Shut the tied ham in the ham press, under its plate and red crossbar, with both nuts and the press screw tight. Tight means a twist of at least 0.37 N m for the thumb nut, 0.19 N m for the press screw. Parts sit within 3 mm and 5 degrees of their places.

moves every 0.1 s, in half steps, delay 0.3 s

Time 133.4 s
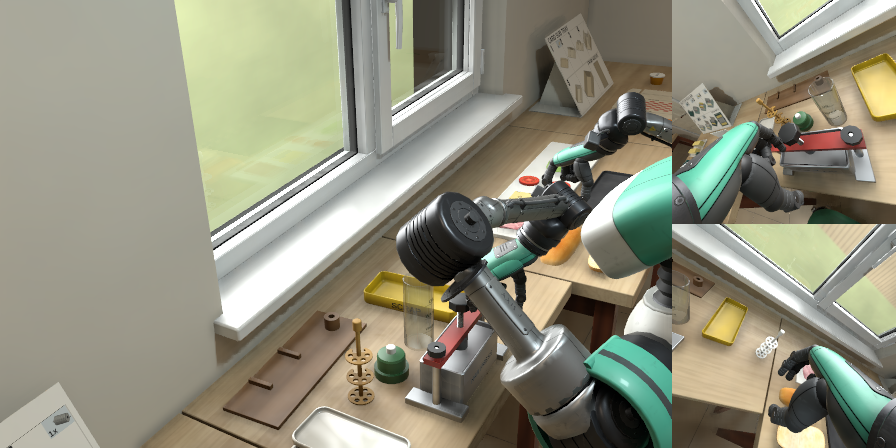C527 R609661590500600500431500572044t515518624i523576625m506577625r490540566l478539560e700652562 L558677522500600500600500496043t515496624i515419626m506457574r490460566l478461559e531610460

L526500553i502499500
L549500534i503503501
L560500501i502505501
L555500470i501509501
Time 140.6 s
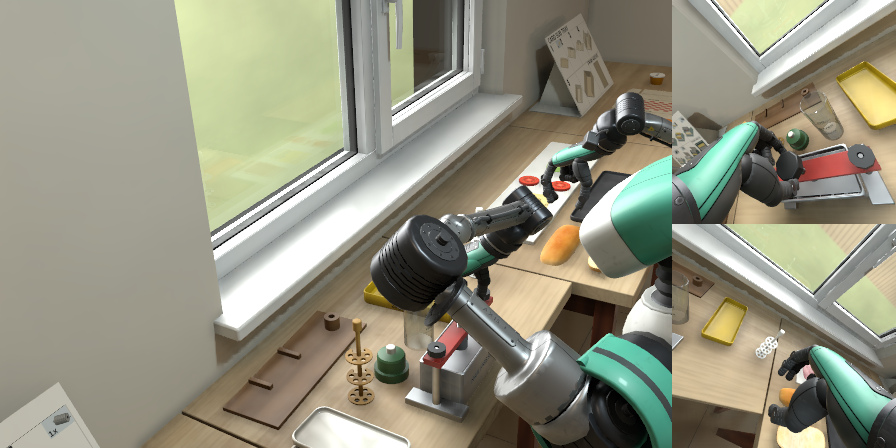C527 R609661590500600500431501572044t515518624i523576625m506577625r490540566l478539560e700652562 L546679528500600499595500468021t515479624i515429625m506457572r490460564l479461557e522615454

L499498506502596499500t506452475i512557468m500500497r500500497l500500498e457552430
L499498506500596497500
L502498506500596497500t506453475m500500497r500499497l500499498
L502498506500596497500
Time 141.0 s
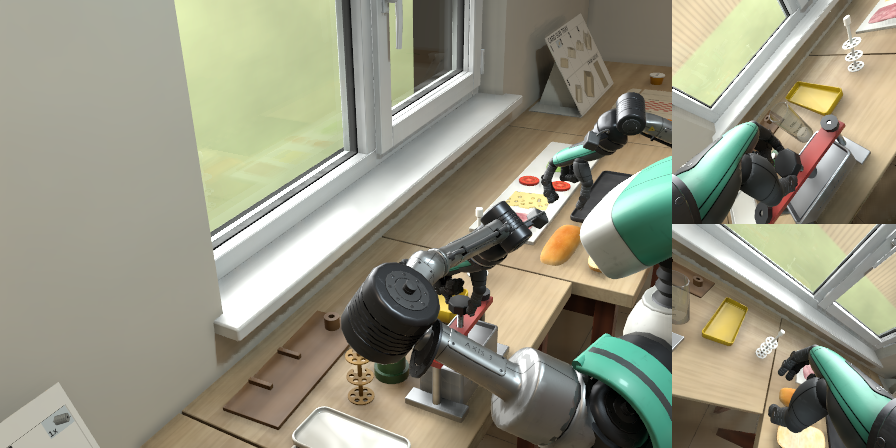C527 R609661590500600500431500572044t515518624i523576625m506577625r490540566l478539560e700652562 L546679528500600499554500416019t515475623i514425624m506457568r490460561l479460555e512623439

L505498506500596497500m500500497l500499498e482546489
L506498505500596497500m500499498r499499498
L506498505500594497500
L508498504500580497500
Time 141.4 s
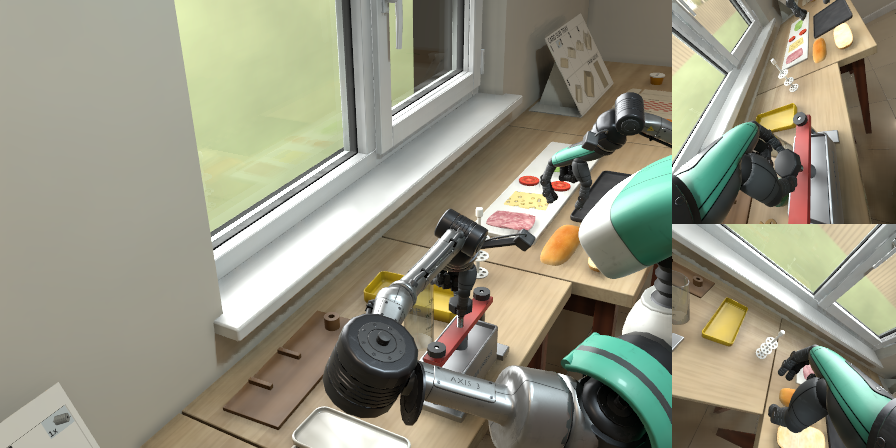C527 R608661590501600500431501572044t515518624i523576625m506577625r490540566l478539560e700652562 L546679528499600499490499401019t515475623i514425624m506456565r490459558l479459553e505634429

L510496503500566497500m500499499r500498499l500499499
L510496503498556497500e501516542
L511496502498554497500e502512540
L511496502499554498500e505510544
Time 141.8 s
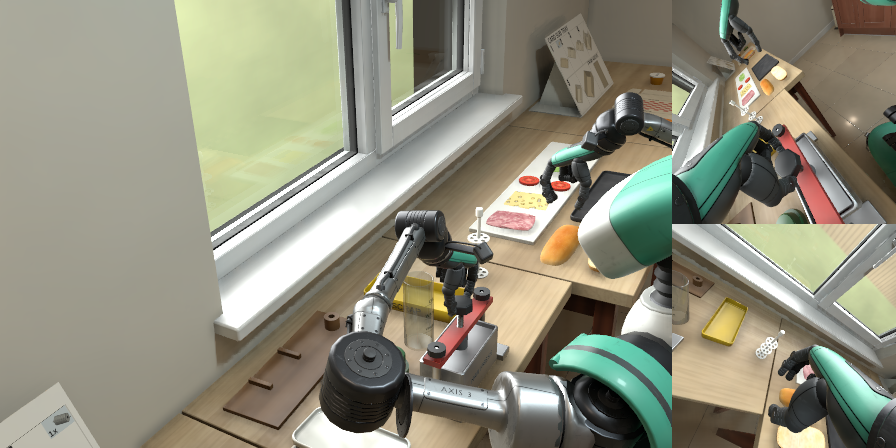C527 R608661590501600500431501572044t515518624i523576625m506577625r490540566l478539560e700652562 L545679528499600501435500424020t514475623i514425624m506456563r490459556l478459552e503642433

L511496502499554498500e507508547
L512496499499554498500
L513496498499552498500
L512496496499542498500
